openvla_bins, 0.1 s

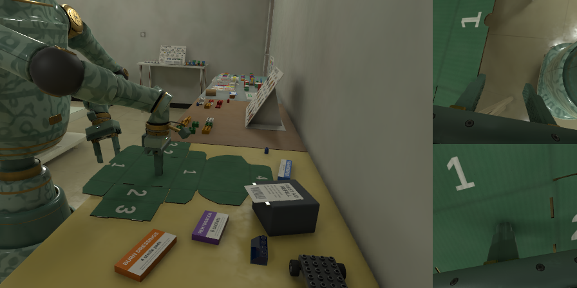R -173 81 886, -5 94 33, -10 32 -94, 0. L -375 46 1030, 26 95 -16, -94 29 19, 60. Base. Camera 1176, 5 -94 -33

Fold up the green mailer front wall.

128 128 128 128 128 128 1 131 122 125 131 127 128 139 128 128 128
